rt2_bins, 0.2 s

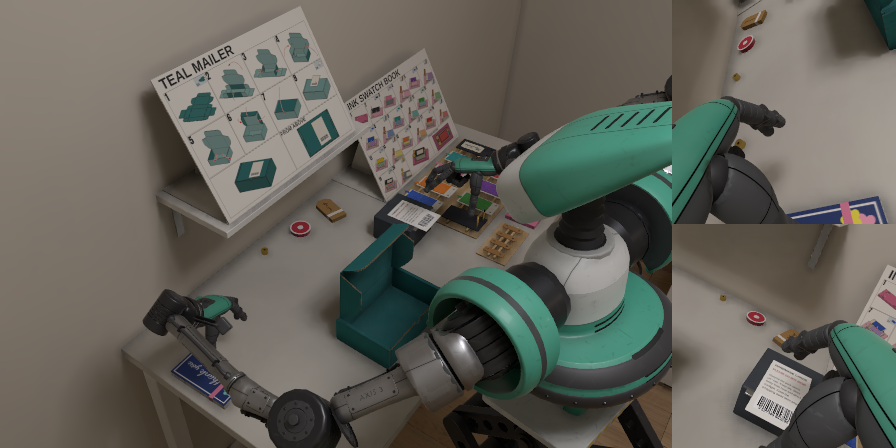R 456 -208 173, 14 41 -90, 91 31 28, 96, tips 15 -13 123, 24 104 125, 6 106 125, -10 40 66, -21 39 59. L 516 397 96, -4 -10 -99, -47 88 -7, 96, tips 15 12 123, 24 -106 124, 6 -106 125, -10 -40 66, -21 -39 60. Base. Camera -281 774 1112, 58 -49 -64, -66 -76 -1

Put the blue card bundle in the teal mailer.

0 128 128 128 128 128 128 0 128 128 128 128 128 128 128 128 128 128 128 128 128 128 128 129 150 122 138 123 104 0 128 128 128 128 128 128 128 128 128 128 128 128 128 128 128 128 128 128
